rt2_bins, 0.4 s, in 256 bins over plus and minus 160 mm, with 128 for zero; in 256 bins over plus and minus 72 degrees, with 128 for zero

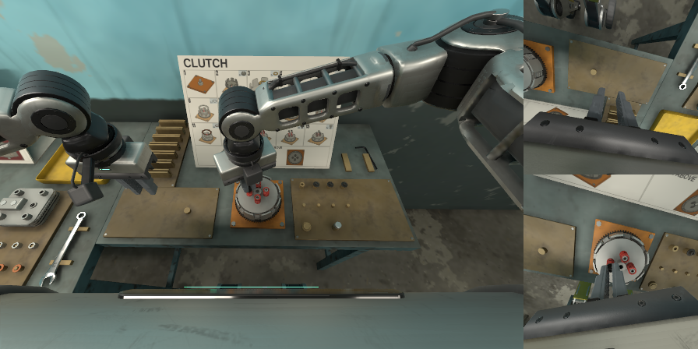R 333 30 96, 0 0 -100, 42 -91 0, 8. L 306 250 133, 0 0 -100, 1 100 0, 22. Base. Head 0 57. Camera 110 0 491, 54 0 -84, 0 -100 0

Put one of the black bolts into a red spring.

0 128 128 128 128 128 43 255 128 128 128 128 128 128 205 128 128 128 128 128
